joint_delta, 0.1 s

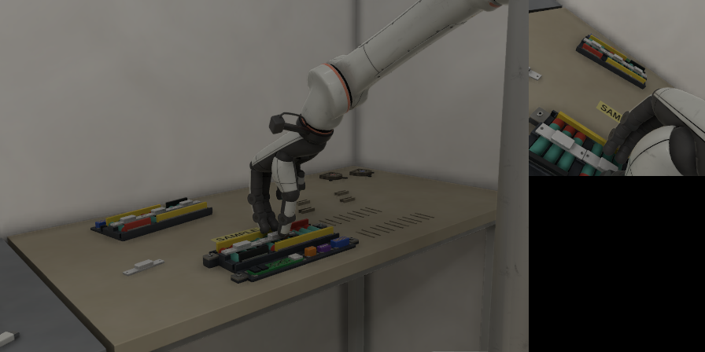R joints -45 -1 120 -10 27 1, 433 405 853, -2 3 -100, 76 65 0, 20, tips 22 44 178, 34 85 178, 9 85 179, -14 59 86, -30 57 78. Torso joints 334. Base. Camera -518 355 1149, 98 7 -21, 7 -100 -3

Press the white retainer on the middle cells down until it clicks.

R500499497499505498499t500502499i500500500m500500500r500500503l500500502 B500500500
